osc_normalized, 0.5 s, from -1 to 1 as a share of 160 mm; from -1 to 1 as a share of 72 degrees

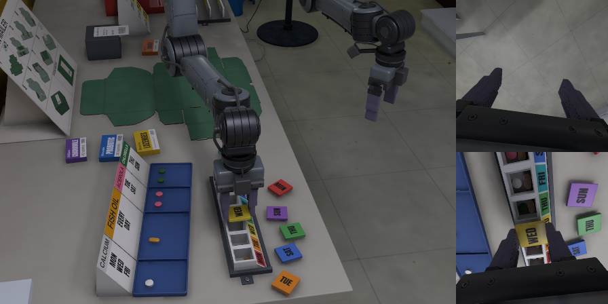R 398 -482 867, 0 1 -100, 67 74 0, 45. L 493 -17 929, 0 0 -100, 0 100 0, 94. Base. Camera 925 -1210 1669, -49 64 -59, 80 61 0

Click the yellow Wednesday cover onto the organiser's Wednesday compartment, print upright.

[0.014, -0.060, -0.053, -0.001, -0.001, -0.013, 0.22, 0.000, 0.000, 0.000, 0.000, 0.000, 0.000, -1.00, 0.000, 0.000, 0.000]
